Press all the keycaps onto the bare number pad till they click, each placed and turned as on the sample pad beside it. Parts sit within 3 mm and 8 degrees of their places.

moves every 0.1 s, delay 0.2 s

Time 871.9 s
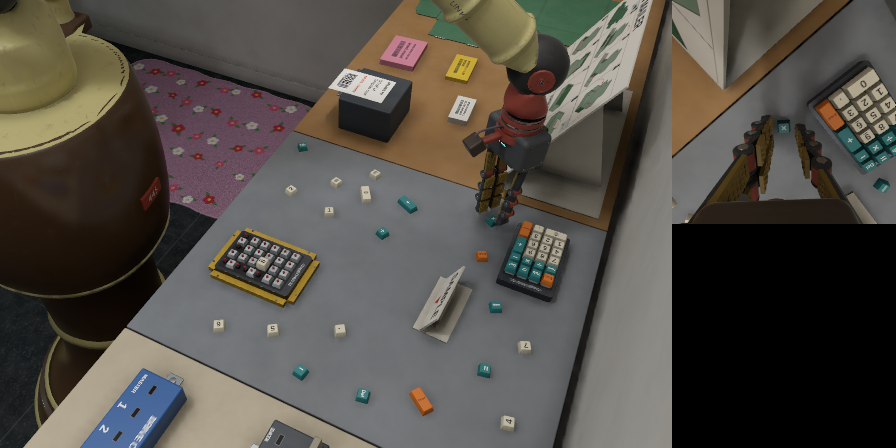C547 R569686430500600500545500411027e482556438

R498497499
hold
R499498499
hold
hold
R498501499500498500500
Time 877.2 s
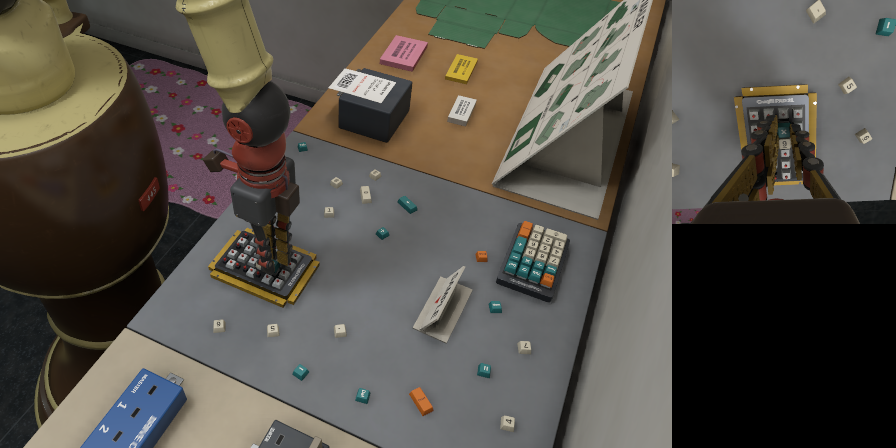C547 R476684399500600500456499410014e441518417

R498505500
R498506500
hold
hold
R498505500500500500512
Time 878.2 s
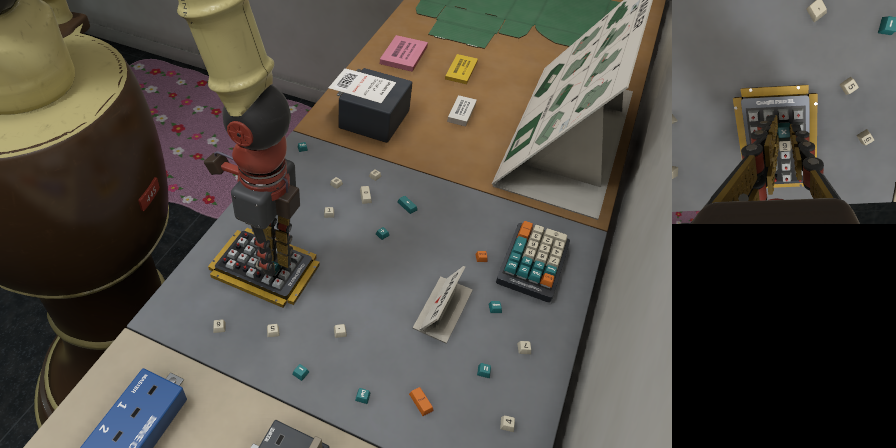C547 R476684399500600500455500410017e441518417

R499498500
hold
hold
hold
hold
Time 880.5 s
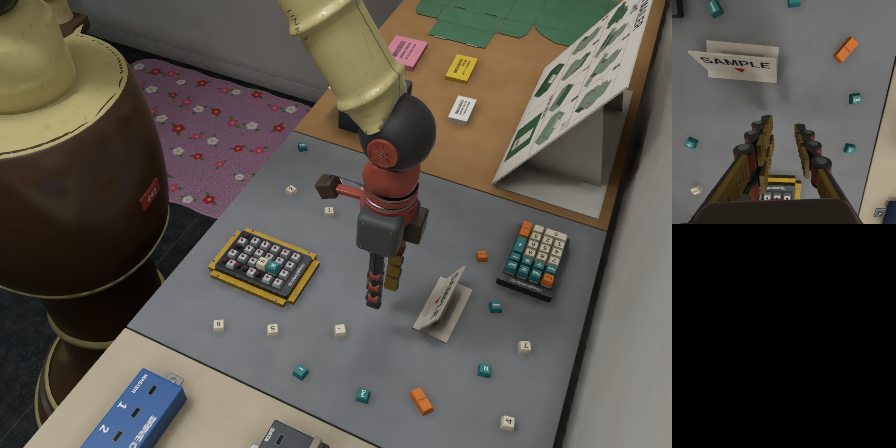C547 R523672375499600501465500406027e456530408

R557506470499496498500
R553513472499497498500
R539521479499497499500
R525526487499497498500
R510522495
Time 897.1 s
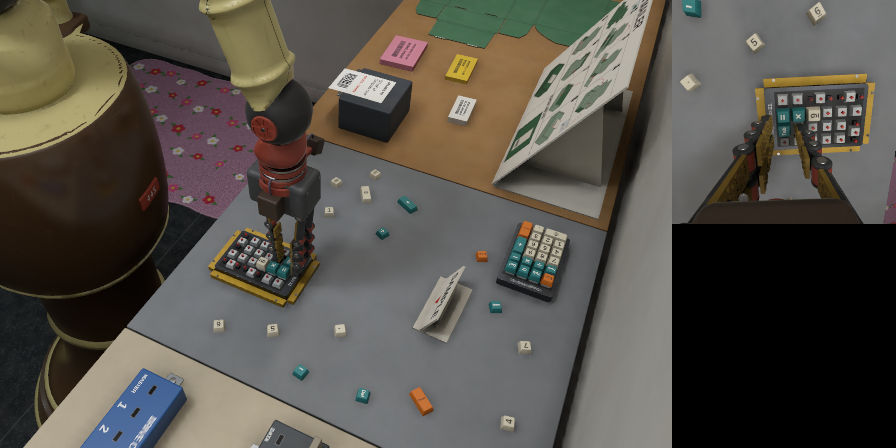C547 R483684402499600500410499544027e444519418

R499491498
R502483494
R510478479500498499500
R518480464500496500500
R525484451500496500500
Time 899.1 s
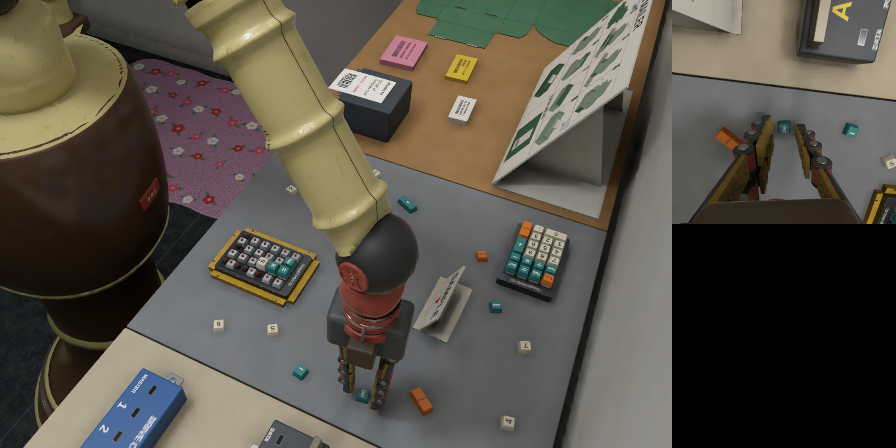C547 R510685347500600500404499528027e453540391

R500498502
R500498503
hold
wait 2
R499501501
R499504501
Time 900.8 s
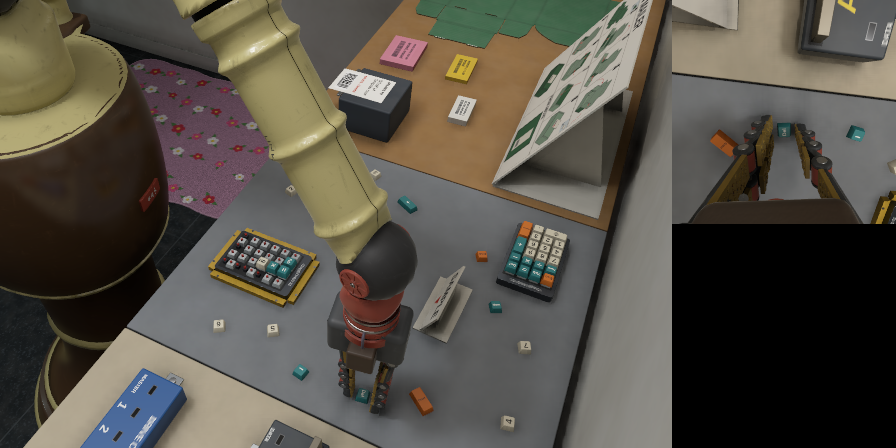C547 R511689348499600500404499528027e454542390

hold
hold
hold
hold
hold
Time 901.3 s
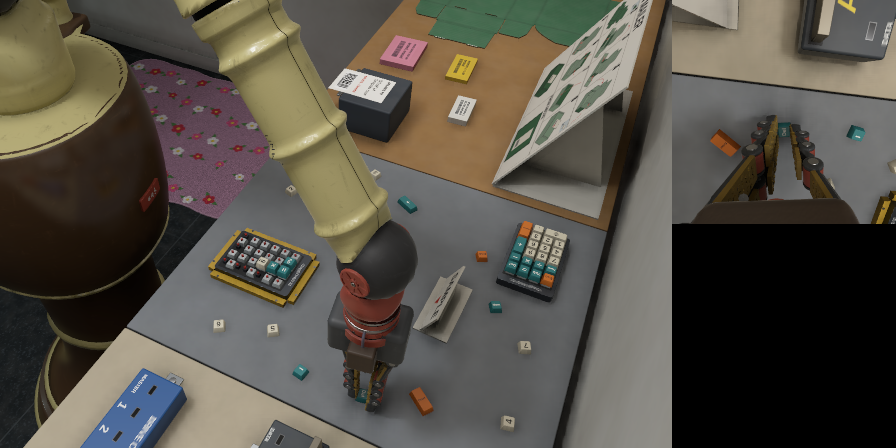C547 R511689348499600500404499528014e454542390

hold
R499491502
R497482504500501500500
R490472514500502500500
R481469526500503500500
R473472538500504500500
R467480547501504500500
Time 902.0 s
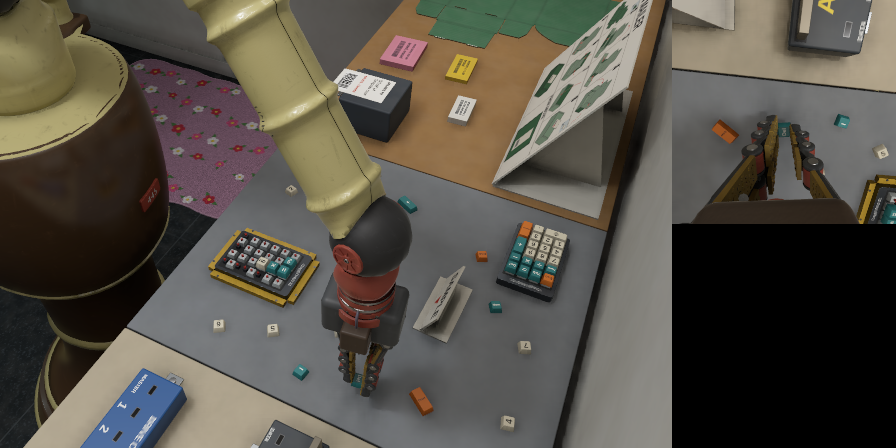C547 R507679353500600499405500531014e449532396

R465489550501505501500
R464496550501505501500
R464501551501505501500
R465504549501505501500
R470507541501504501500
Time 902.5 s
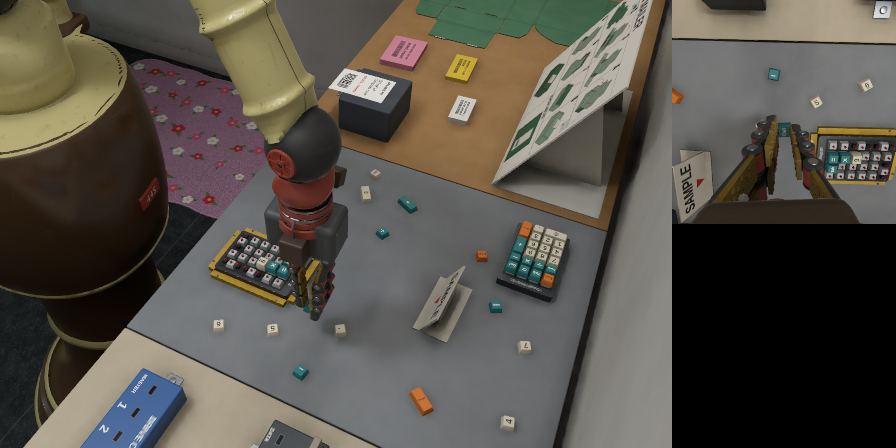C547 R488674380500600499408501540014e440517410

R477510530501503500500
R488511516
R495510506
R498505501
hold
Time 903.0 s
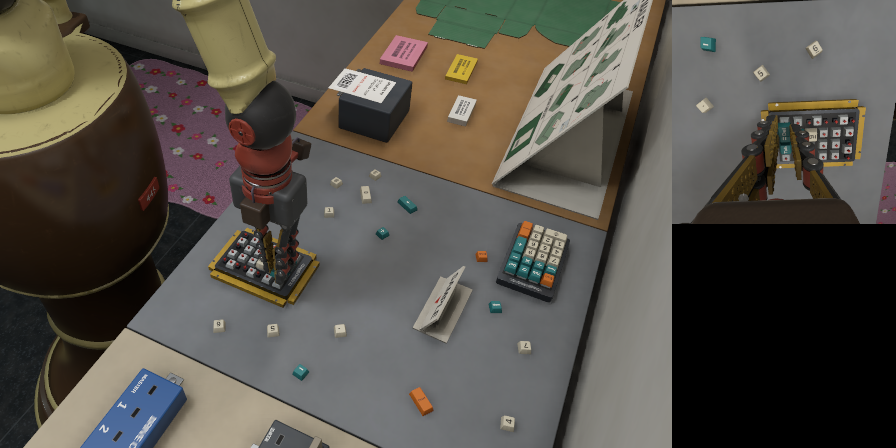C547 R479680394500600500410500544014e439517415

hold
R499498500
hold
hold
R500499499
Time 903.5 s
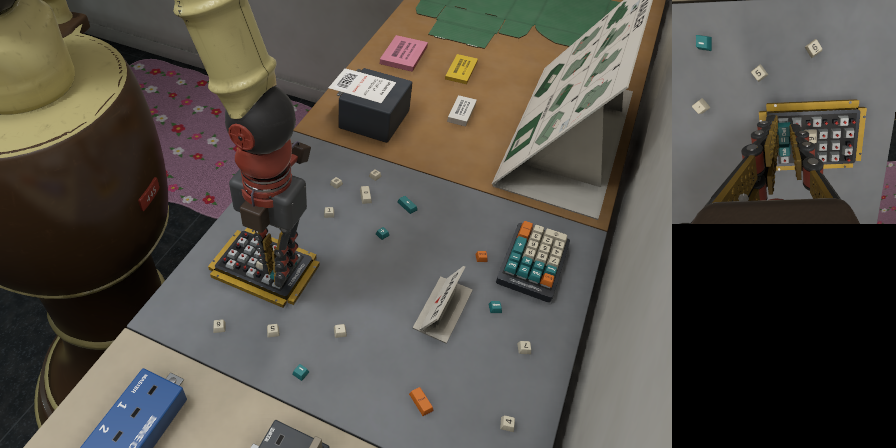C547 R479681394500600500410500544014e439517414

hold
hold
hold
R499501499
R499504499500501500500
R499505499
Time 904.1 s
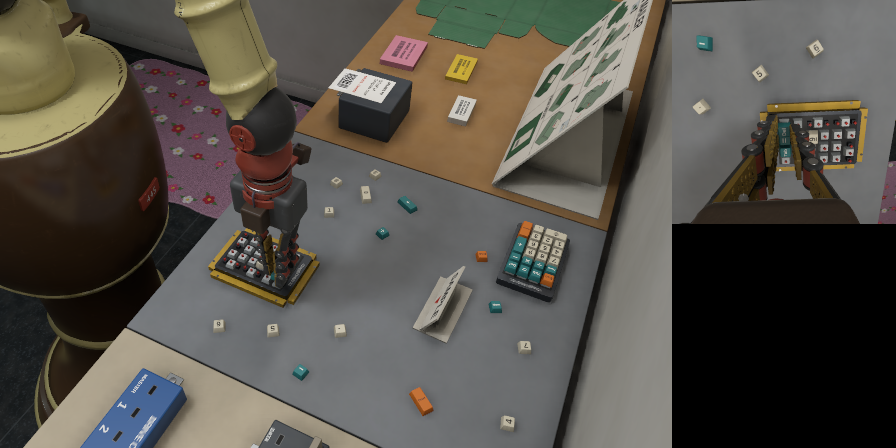C547 R479681393500600500410500544014e439517414

R500504500
R499504501
R498504501
R498506501
R498508501
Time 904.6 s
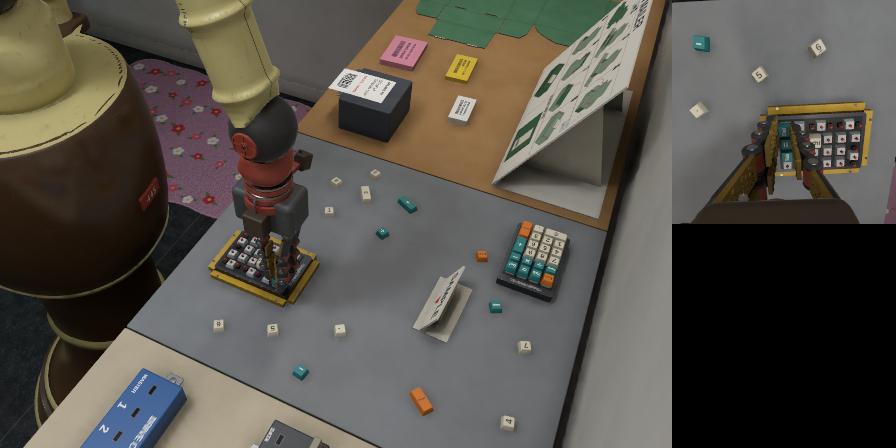C547 R479683393500600500410500544014e441519413

R497509501
R497509501
hold
R497508501500500500512
R497504501
R498500501
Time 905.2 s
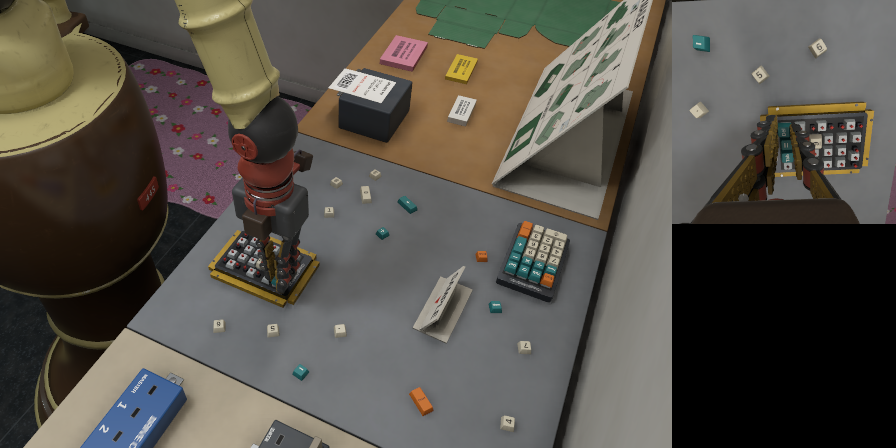C547 R479684393500600500410500544015e441520413

hold
hold
hold
hold
hold
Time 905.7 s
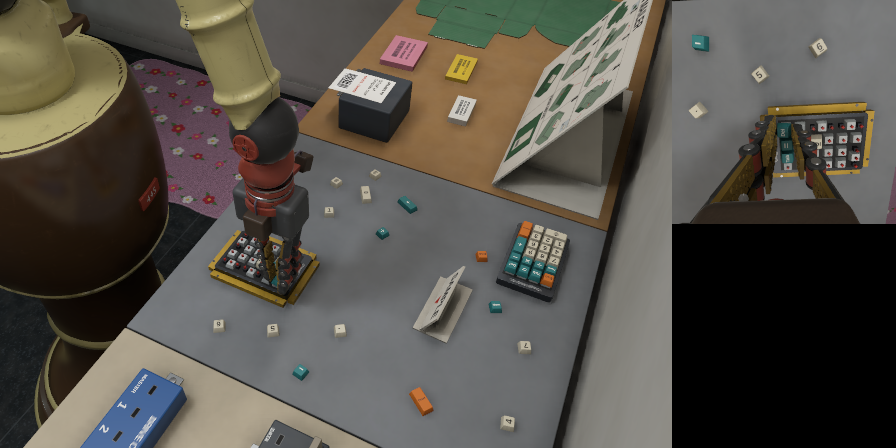C547 R479684393500600500410500544026e441520413

R498498500
hold
hold
hold
R499496500
R499493500
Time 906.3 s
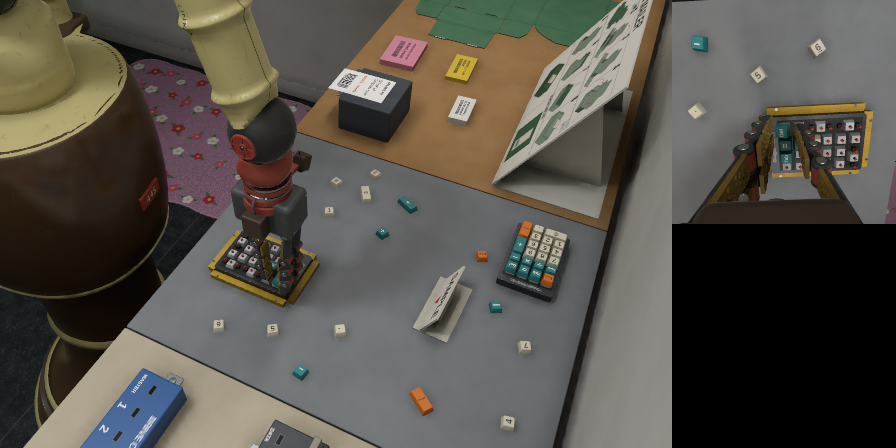C547 R479684393500600500410500544027e441519413

R500491500
R500492501
R500495500
hold
hold
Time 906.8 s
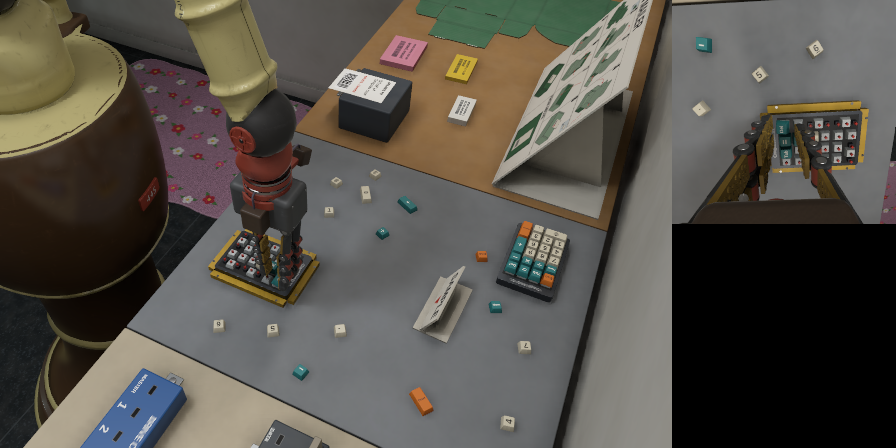C547 R479681393500600500410500544027e439517414

hold
R501499499503500506500
R503500498506499512500
R505503497507499514500
R503504498506500513500
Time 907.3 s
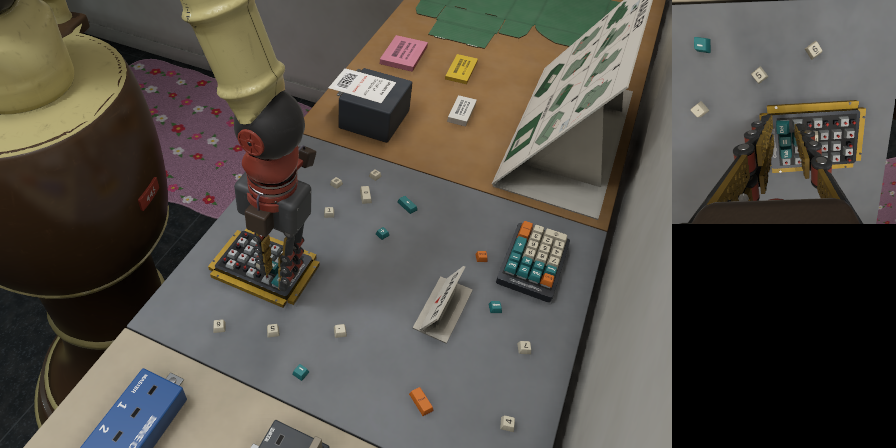C547 R480681392491600504411490544027e443520412

R500504500504500508500
R498503501
R497501501500500500500
R497500501
R499500500
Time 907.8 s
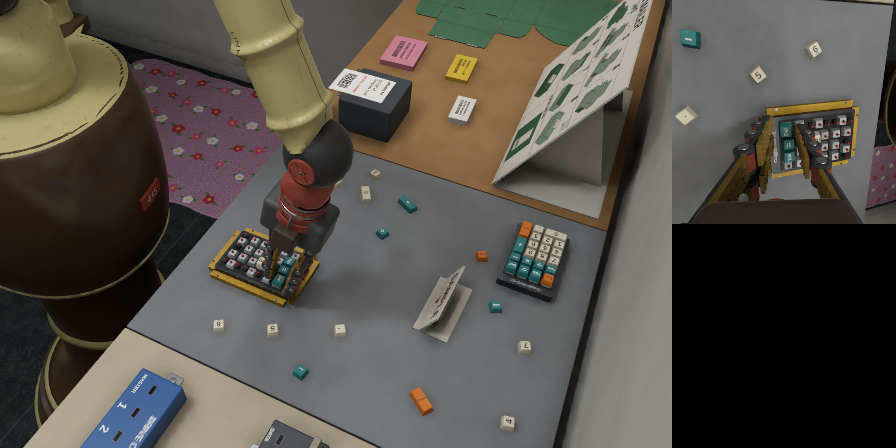C547 R480684392479597511413476543027e449525409

hold
hold
R499499501500500500483
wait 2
R499498500
hold
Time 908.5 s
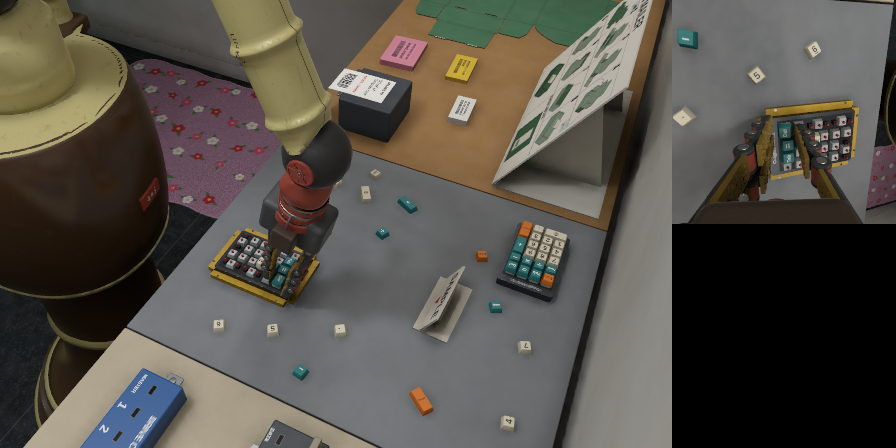C547 R480684392479597511413476543027e449526409

hold
hold
hold
hold
hold
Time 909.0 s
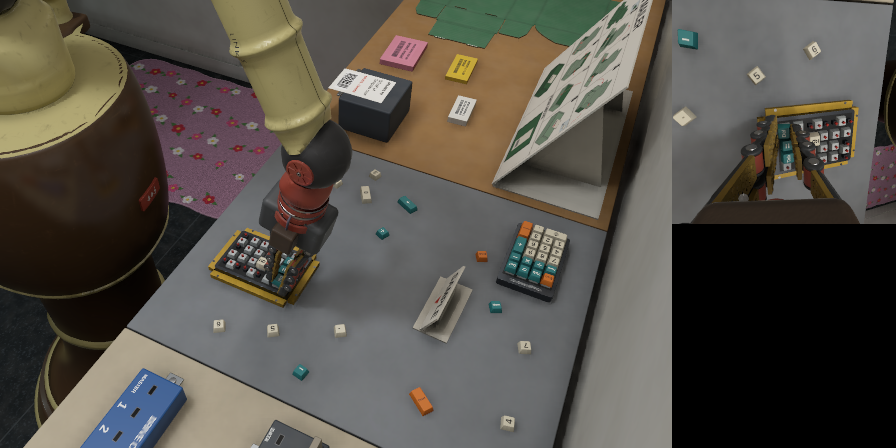C547 R480684392479597511413476543015e449526409

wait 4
R499496501
R499493501499500499500
R498491501497500493500
R496491502494500488500
R494491503493500486500
R494492503494500487500
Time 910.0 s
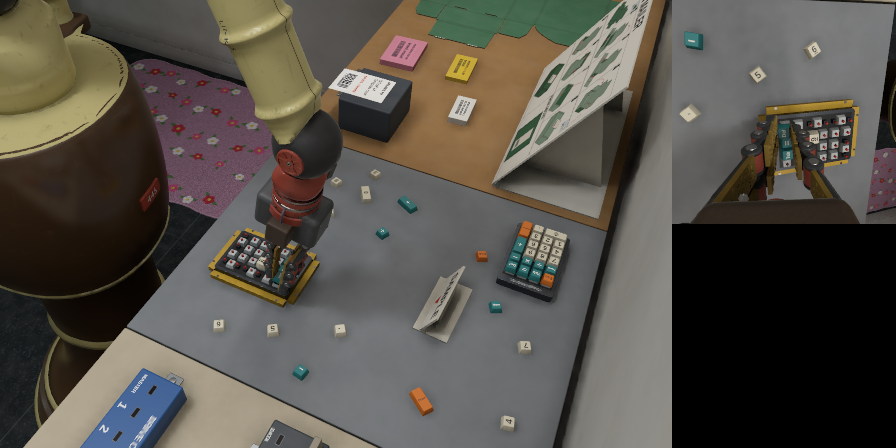C547 R480681392488599506411486544015e444521412

R496495502497500493500
R499498501499500498500
hold
hold
R499502500
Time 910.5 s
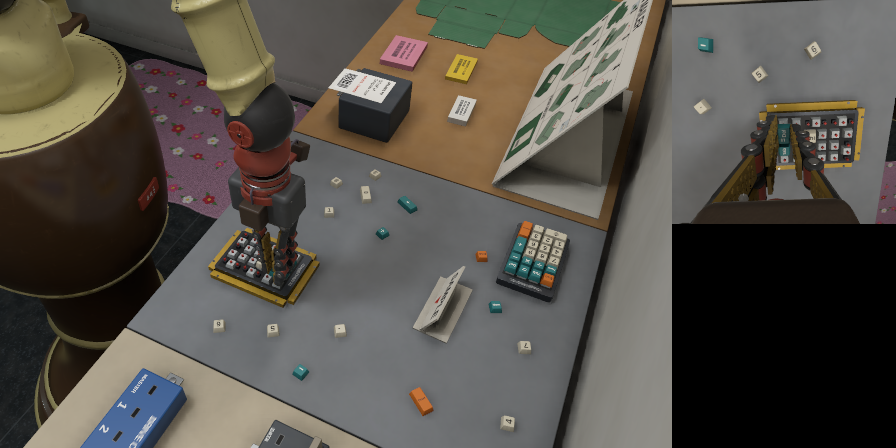C547 R479680393500600500410500544015e439516415

R499505500
R500507500
R500507500
R499506500
R499505500
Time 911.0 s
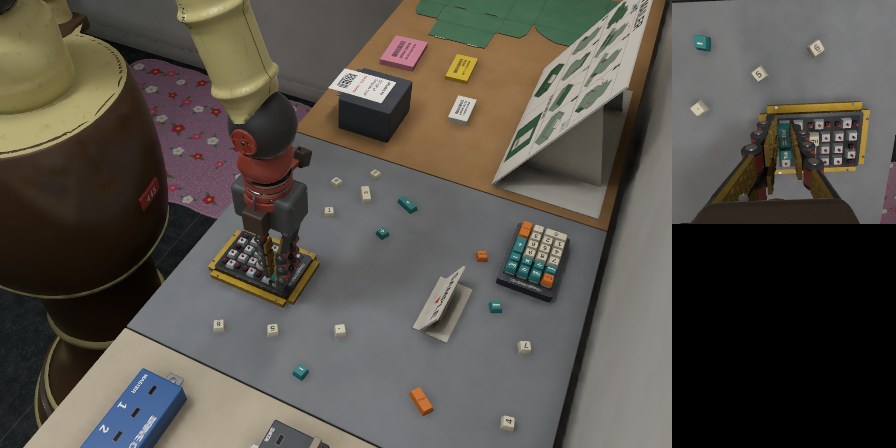C547 R479683393500600500410500544015e441519413

R499504500
R499504500
R499505500
R499505500
hold
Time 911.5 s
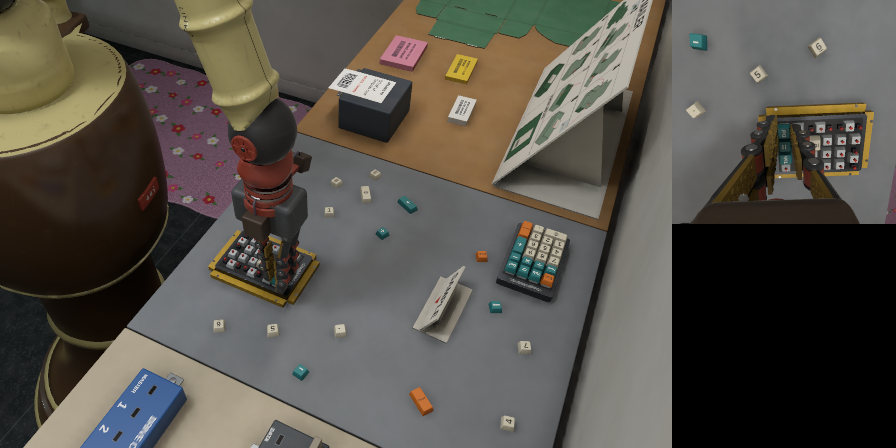C547 R479685393500600500410500544015e442520413

R499504500500500500512
R499500500
R500497500
R500496500
hold
hold
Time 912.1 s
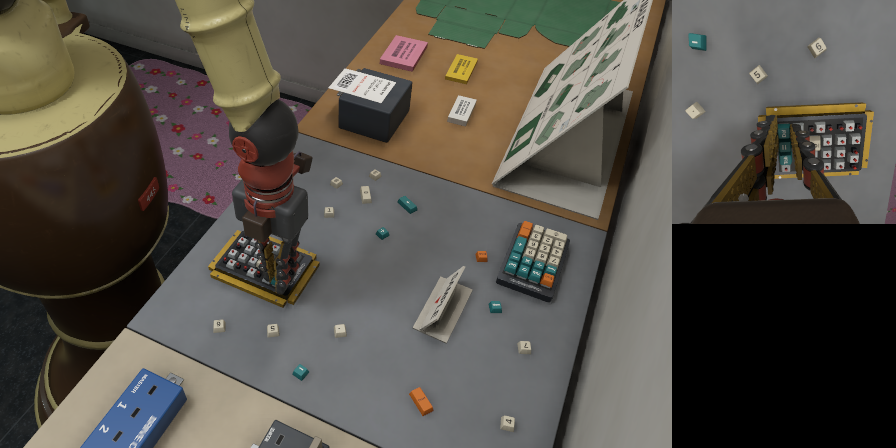C547 R479685393499600500410499544015e442520413

R498498501
hold
hold
R499493500
R499488497500497500500
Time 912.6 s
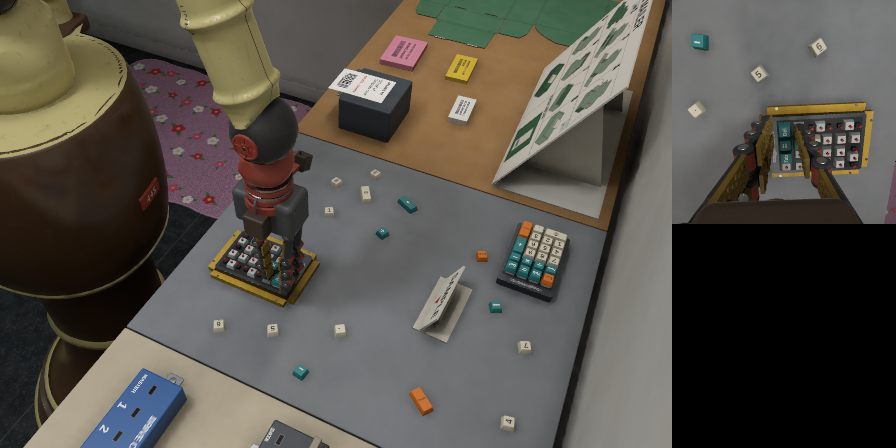C547 R479684393500600500410500544027e441519413

R503485487500486500500
R506485476500475500500
R509488466500466500500
R509493461500461500500
R510497459500460500500
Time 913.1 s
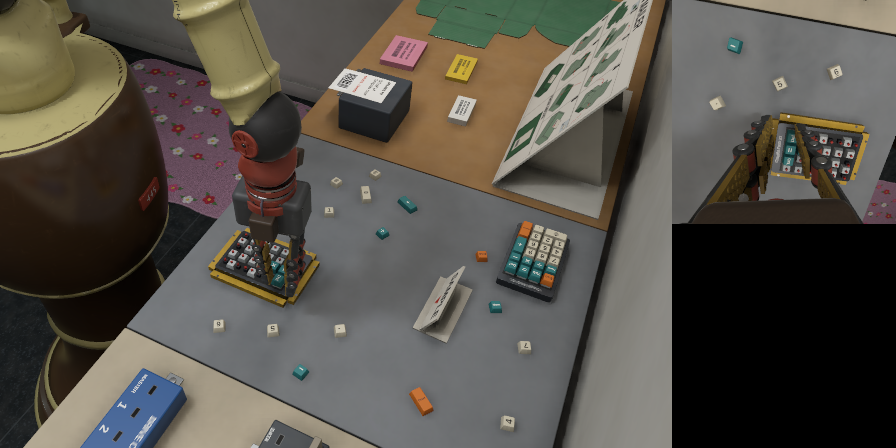C547 R481677384500600500401500511027e438517410

R510500459500460500500
R510504461500459500500
R510508463500460499500
R507513472499464499500
R504515482499471500500
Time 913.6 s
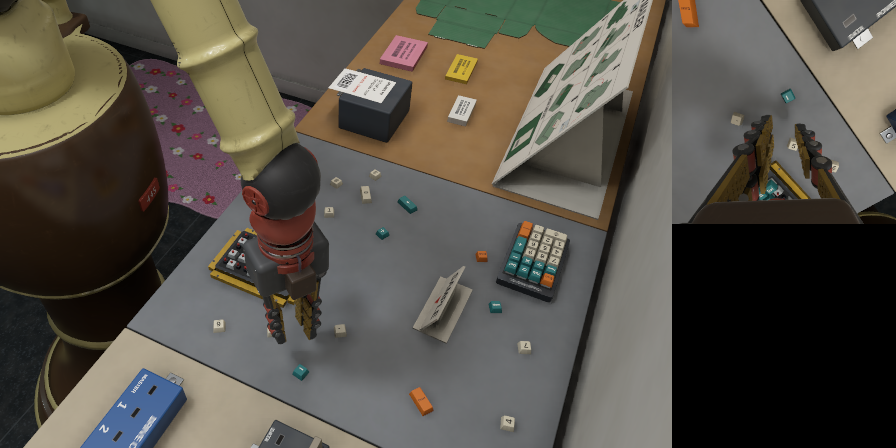C547 R487679361500600501420500440027e440524398

R501512493499483500500
R499507500499494499500
R499502502
R499500502499500500500
hold
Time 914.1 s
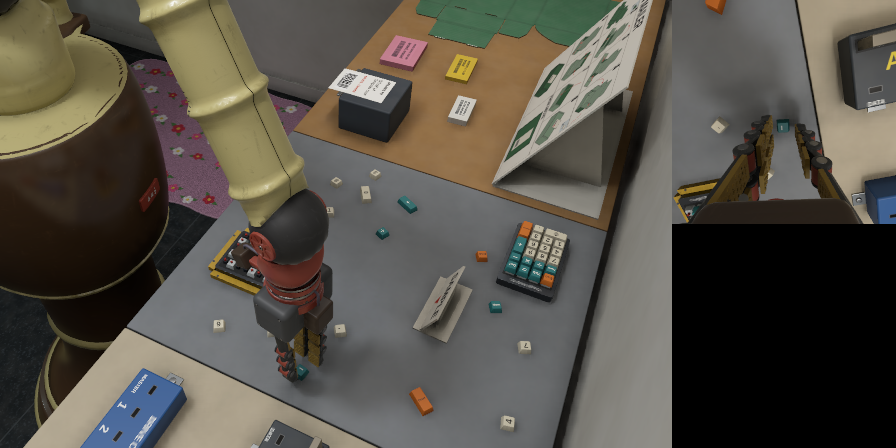C547 R488686357500600500440500420027e443530394

hold
hold
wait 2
R499497502
hold
hold
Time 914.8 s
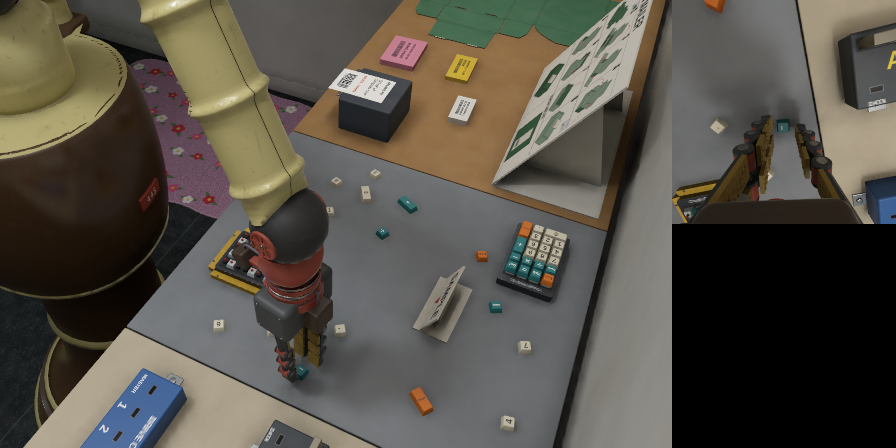C547 R488686356500600500440500420027e443530394

hold
R500502501
R500504501
R500505501
R500504501
R499503501
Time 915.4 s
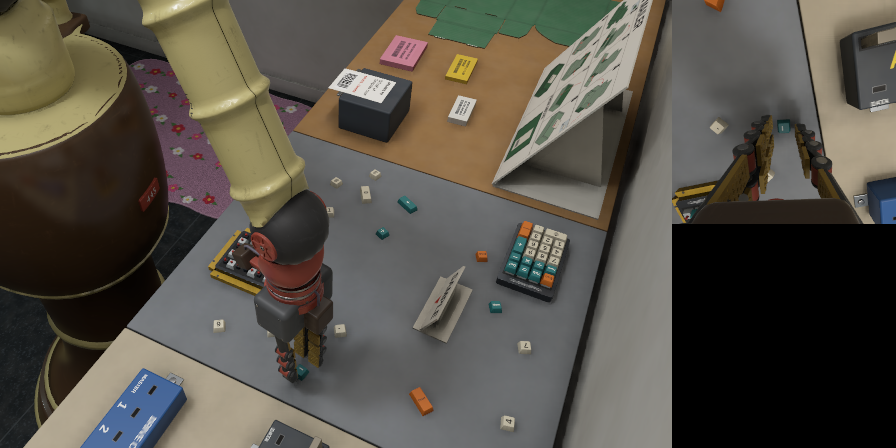C547 R489687357500600500440500420027e444531394

R499501501
hold
hold
R499498501500500500483
hold
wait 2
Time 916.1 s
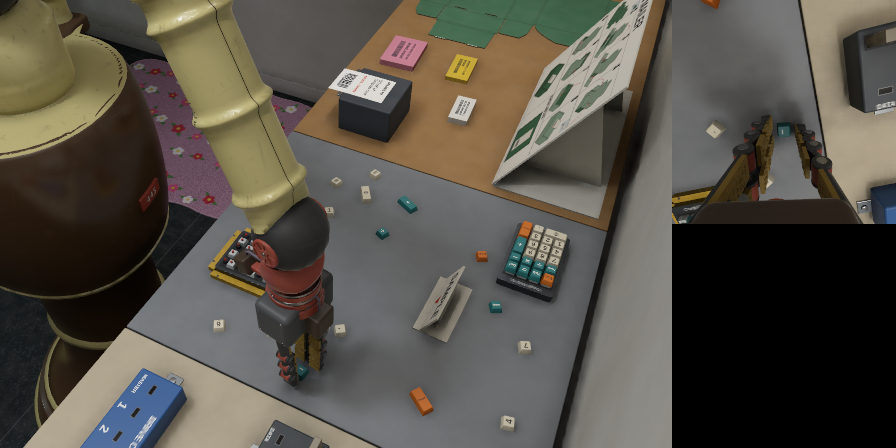C547 R489689357500600500440500420027e444532393

hold
hold
hold
hold
hold
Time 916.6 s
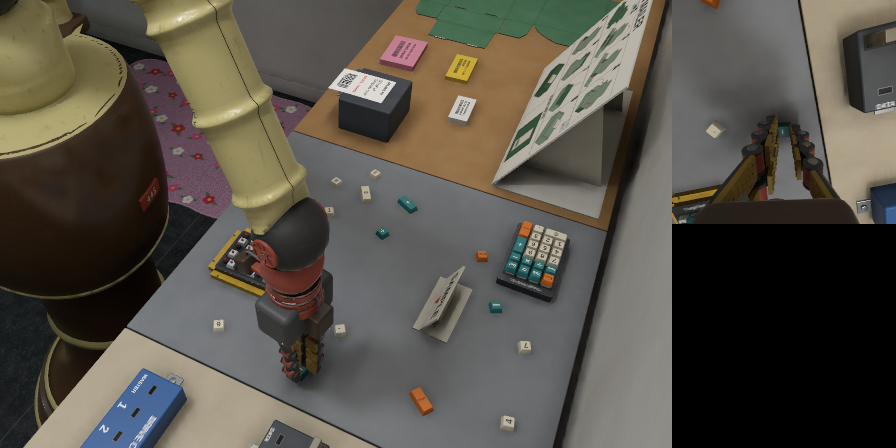C547 R489689357500600500440500420014e444532393

hold
R500493502
R499486503500503500500
R496478510500514500500
R492474520500525500500
R488476531500533500500
R485482539500538500500
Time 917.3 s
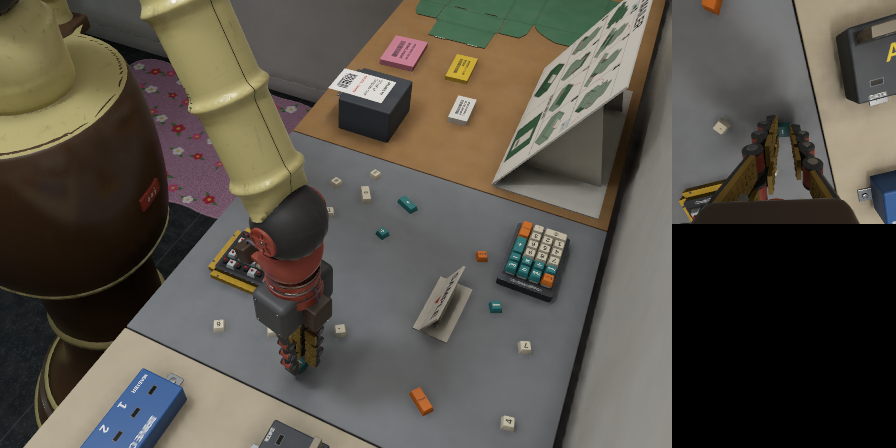C547 R488683359500600500429500429014e441525398

R484490543500540501500
R484495544500541501500
R483499544501541500500
R483502542501540500500
R486504535501536500500
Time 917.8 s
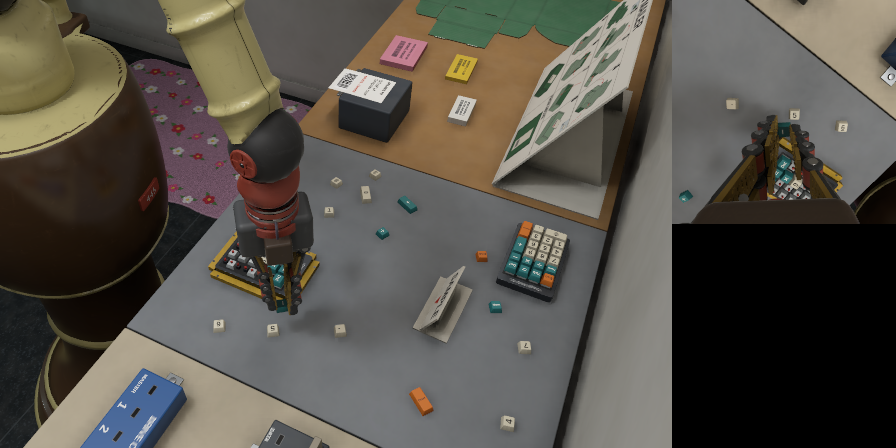C547 R480676381500600499400499494014e436516411

R489505526501530500500
R494506514500517500500
R497507504500506500500
hold
R499500500
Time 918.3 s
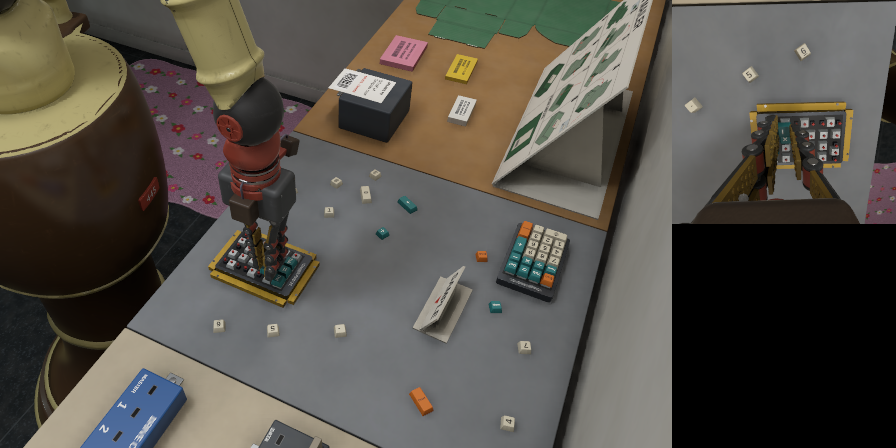C547 R475680395499600499410500544014e437516416

hold
hold
hold
hold
R499499499
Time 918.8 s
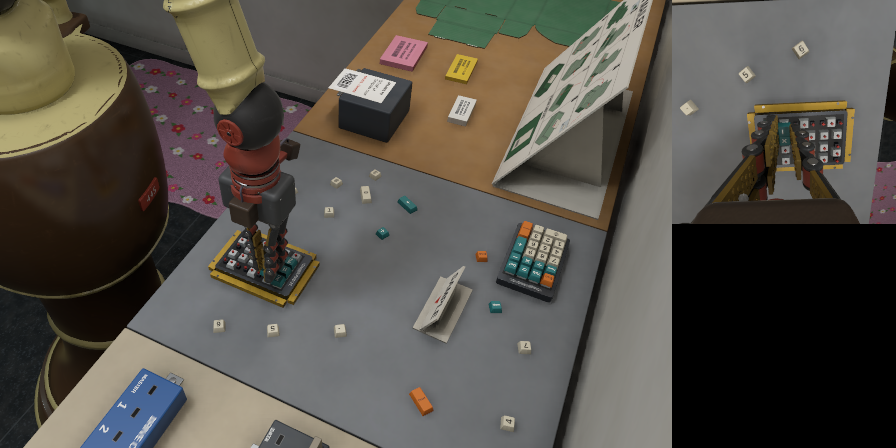C547 R475681395500600500410500544014e437516415

hold
R499499499
hold
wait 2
R499501501
R499503501
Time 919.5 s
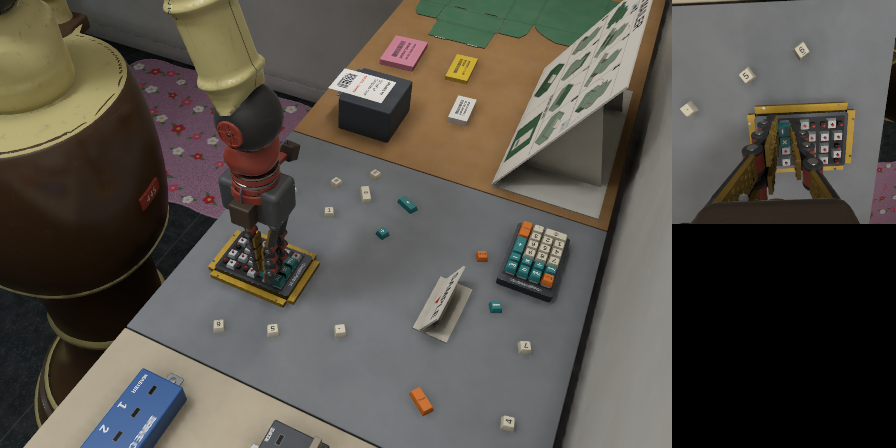C547 R475681395500600500410500544014e437516415

R499504501
R500503500
R499502500
R499500500500499500510
R499499500500499500506
